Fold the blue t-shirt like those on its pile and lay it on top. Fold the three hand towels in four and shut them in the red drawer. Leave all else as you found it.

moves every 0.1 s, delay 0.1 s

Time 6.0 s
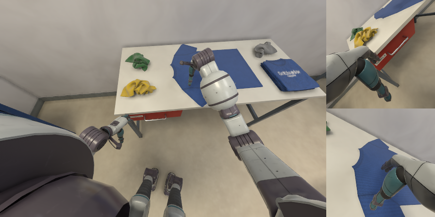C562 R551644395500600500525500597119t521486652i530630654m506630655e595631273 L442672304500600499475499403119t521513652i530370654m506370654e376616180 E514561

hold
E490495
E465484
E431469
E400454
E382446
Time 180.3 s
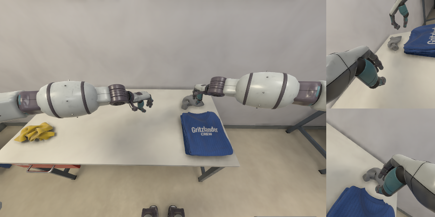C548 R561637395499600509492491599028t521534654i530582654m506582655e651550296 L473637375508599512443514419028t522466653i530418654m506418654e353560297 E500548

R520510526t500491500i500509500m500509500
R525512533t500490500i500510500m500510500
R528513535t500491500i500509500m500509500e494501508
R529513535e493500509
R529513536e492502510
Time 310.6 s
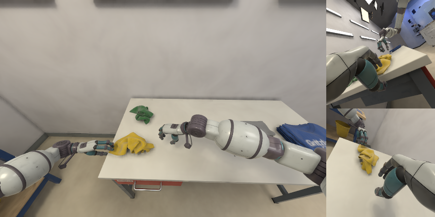C542 R507652347488599507415486551044t521526653i530590655m506590655e641598283 L409675340570570514431571486059t521482653i530403655m506402655e344601238 E500542

L502506500e505508499
L502508500e507512497
L501508500e506512497
L500509499e506511498
L500509500e506510498
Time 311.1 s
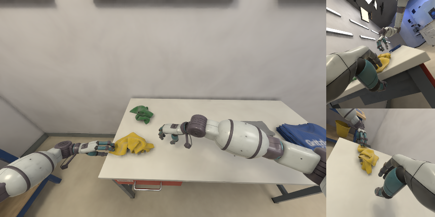C542 R507652347488599507415486551044t521526653i530590655m506590655e640598283 L409679340570571514431571486059t521482653i530403655m506402655e346605237 E500542

L499505501e504506499
Li500500499e502504499
hold
hold
L498501500i500502500
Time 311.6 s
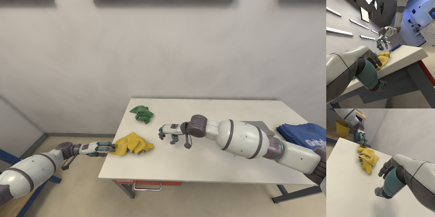C542 R507652347488599507415486551044t521526653i530590655m506590655e640598283 L409681340570570514431571486061t521482653i530401654m506401655e348608237 E500542

L495501499m501502500e502503498
L491501499i500503500e503505496
L488502499e502505497
L486502499m500503499e502504498
L487501499i500503500e502504497
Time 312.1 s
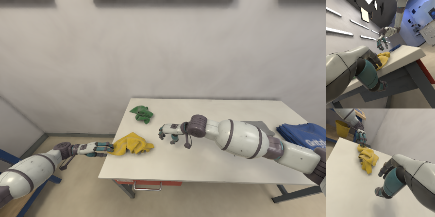C542 R507652347488599507415486551044t521526653i530590655m506590655e640598283 L406681340570570514431571486061t521482653i530401654m506400655e349610236 E500542

L490501499e503504497
L493502499i500503500m499503500e503505498
L496502500
hold
hold
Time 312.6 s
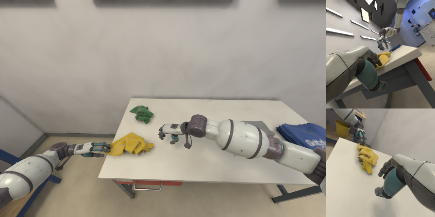C542 R507652347488599507415486551044t521526653i530590655m506590655e640598283 L401681339570570514431571487061t521482653i530401655m506401654e350612235 E500542

hold
L500501500t501498500i500501500e501502498
L501499500t501495500m500505500e502504497
L502498501i500501500e503505497
L502498501t500496500i501500500m500505500e503505497
L502498500t500496500i500499500m500506500e502503498
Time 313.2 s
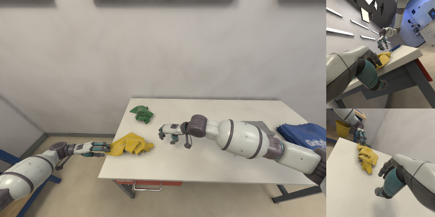C542 R507652347488599507415486551044t521526653i530590655m506590655e641598283 L402680339570570514431571487055t522478653i530402655m505405655e351614233 E500542

L502498500m500505500
L502497501t500497500m500506500
L502498501t500497500m500506500
L502498501t500497500m500506500
L502498501t500497500m500506499
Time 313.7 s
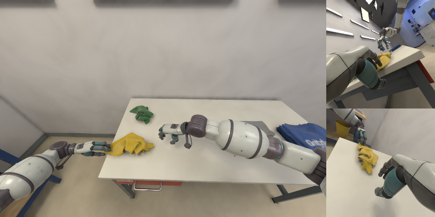C542 R507652347488599507415486551044t521526653i530590655m506590655e640598283 L403679340569571514431571486047t522474653i530401655m505411655e351614233 E500542

L502497500t499497500m500507499
L502497500t499497500
L501497501t500496500m500505500
L501498501t500496500m500505500
L502498501t500496500m500505500
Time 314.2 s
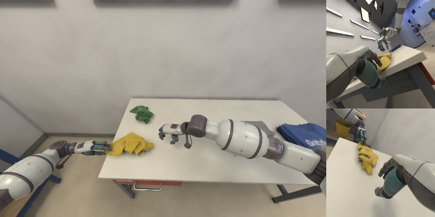C542 R507652347488599507415486551044t521526653i530590655m506590655e640598283 L404677340569571514431571486039t521469653i530401655m505419655e351614232 E500542

L502498500t500496500m500506500
L502497500t500496500m500506500
L502497500t500497500m500506500
L502497501t500496500m501506499
L502498501m501506499
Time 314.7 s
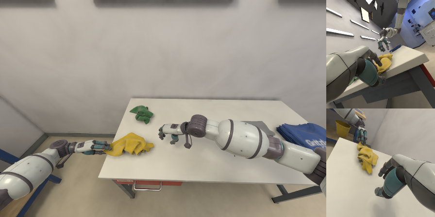C542 R507652347488599507415486551044t521526653i530590655m506590655e640598283 L405676340569571514431571486029t522463653i530401655m505427655e351613232 E500542

Lt500496500m500506499
Lt500496500m500505500
Lt500496500m500505500
Lt500496500m500505500
Lt499496500m500506499
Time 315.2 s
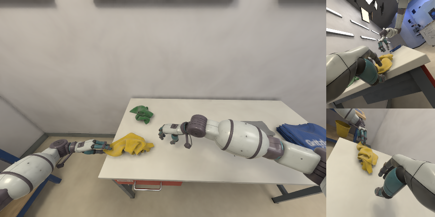C542 R507652347488599507415486551044t521526653i530590655m506590655e640598283 L405675341570571514431571486020t522458653i530401655m506433655e350613232 E500542

Lt499496500m500503499
Lt500496500m500500499
Lt500495500
Lt500495499m500499500
Lt500495499
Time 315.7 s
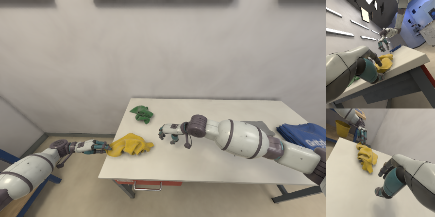C542 R508652347488599507415486551044t521526653i530590655m506590655e641598283 L405675340569571514431571486014t522453654i530401655m506436654e351613232 E500542

Lt500495499
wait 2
Lt500491497i500506500m500503499
Lt502478491i500515498m501508497
Lt504466484i500523496m501512494
Lt503467484i500519496m501513494
Lm501513494
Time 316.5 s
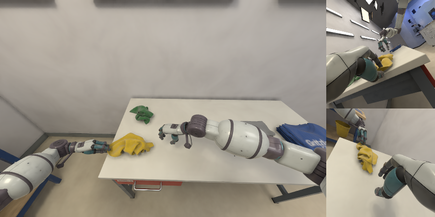C542 R508652347488599507415486551044t521526653i530590655m506590655e641598283 L405675340569571514431571486000t525439650i530416653m506435654e350613232 E500542

Lt500479489i499511497
L500500500t500478489i499512497m502512494
hold
Lm502513494
L500497500t500478488i500514496
L500494500
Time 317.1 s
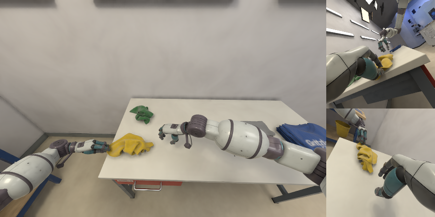C542 R508652347488599507415486551044t521526653i530590655m506590655e641598283 L405675340569571514431571486000t527435649i530416653m506437654e350613232 E500542

L500490500m499515493
L499487500e497497496
L499486500t499478488e499499495
L499486499t499478488e499500494
L499485500i500515496m502505497
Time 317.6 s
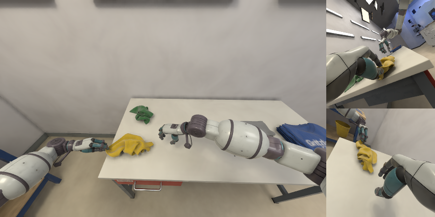C542 R507652347488599507415486551044t521526653i530590655m506590655e640598283 L405670340569571514431571486000t527433649i530415653m505446651e349612230 E500542

L498487500
L498488501
L500491500
hold
L500499500
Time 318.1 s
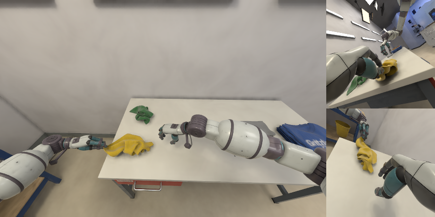C542 R508652347488599507415486551044t521526653i530590655m506590655e641598283 L404663340569571514431571486000t529432648i531415653m507444652e348609229 E500542

hold
hold
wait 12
R504497504498502502500t500501500i500499500m500498500 L501493501500499500500
R509494508496503505500 L503485502500497500500e499499492
R515491512495504509500m500499500 L506476504500495500500e500500488
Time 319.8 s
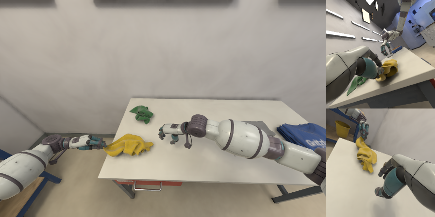C542 R508652347487599506416486552043t521526653i530590655m506590655e641598283 L404661340569571514431571486000t529432648i531415653m507444652e347609228 E500542

R519489515494506512500 L508470504500495500500e497496487
R520488516493507513500 L509466505500494500500e496494488
R519490516492507513500 L509467505500494500500e500500487
R517489516492506513500 L509467506501494499500
R515491514493506513500 L510468506501494499500
